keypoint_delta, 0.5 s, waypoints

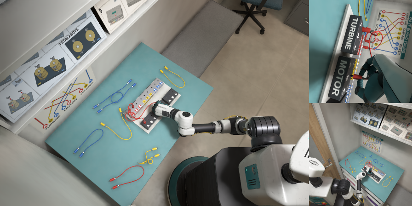R 87 1205 533, -15 53 84, -99 -3 -16, 1, tips 16 34 106, 19 56 108, 6 45 65, -10 42 57, -22 41 52. Base. Camera 1272, 5 91 41, 100 -5 0

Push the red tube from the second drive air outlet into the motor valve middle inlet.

R504514500496500499504500501t505526482i505476481m500500499r499501499l500500499 B500500500
